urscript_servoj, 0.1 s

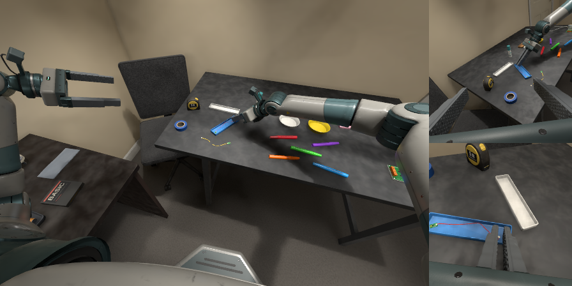R joints 84 24 -104 84 -105 29 15, 772 23 23, 43 56 -71, 80 -60 0, 10. L joints 14 53 29 109 103 -84 143, 554 447 264, 61 -70 -37, -78 -63 -9, 128. Torso joints 599. Camera 131 16 561, 64 12 -76, 18 -98 0
servoj([1.4695, 0.4260, -1.8084, 1.4578, -1.8276, 0.5078, 0.2608]) # right
rq_move(235) # right
servoj([0.2442, 0.9214, 0.5135, 1.8986, 1.8042, -1.4580, 2.4947]) # left
rq_move(0) # left
set_torso([0.599])

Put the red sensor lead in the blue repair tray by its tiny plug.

sync()
